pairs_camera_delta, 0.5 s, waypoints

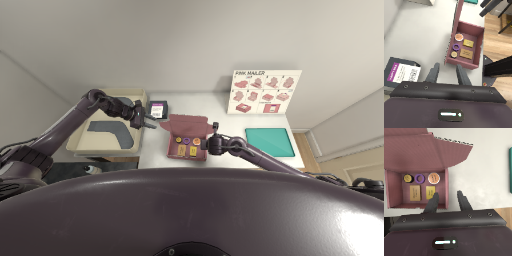R 94 88 742, -1 10 100, 100 2 1, 46. L -207 -27 746, 64 29 71, 12 88 -46, 42. Base. Head 0 63. Camera 855, 0 -45 -89

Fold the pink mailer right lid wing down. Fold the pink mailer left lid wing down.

R: position x=+50 y=-53 z=-10 rotation rx=+9.3 ry=-25.2 rz=-35.2 grip=-3 | L: position x=+0 y=+0 z=+0 rotation rx=+0.0 ry=-0.1 rz=+0.0 | base forward=+0 left=+0 turn_left=+0.0 | head pan=+0.1 tilt=+0.0
